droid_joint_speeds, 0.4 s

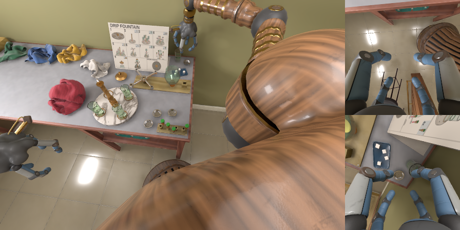R joints 63 89 -96 73 -92 77 -113, 769 -589 1011, 11 -2 -99, 55 -83 8, 72, tips 0 -46 179, 46 0 179, 0 46 179, -46 0 179. L joints 81 93 -95 137 -92 85 -34, 460 359 1050, 0 0 -100, 0 -100 0, 90, tips 0 55 179, 55 0 179, 0 -55 179, -55 0 179. Torso joints 379. Base. Camera 89 -36 1604, 39 -26 -89, -55 -83 0

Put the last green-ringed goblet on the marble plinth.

[-0.34, -0.10, -0.01, -0.56, 0.00, -0.08, -0.21, 0.63, 0.000, 0.000, 0.000, 0.000, 0.000, 0.000, 0.000, 0.000, 0.000, 0.000, 0.000, 0.000, 0.00, 0.00, 0.00, 0.01, 0.00, 0.00, 0.01, 0.54, 0.000, 0.000, 0.000, 0.000, 0.000, 0.000, 0.000, 0.000, 0.000, 0.000, 0.000, 0.000, 0.000, 0.000, 0.000, 0.000]
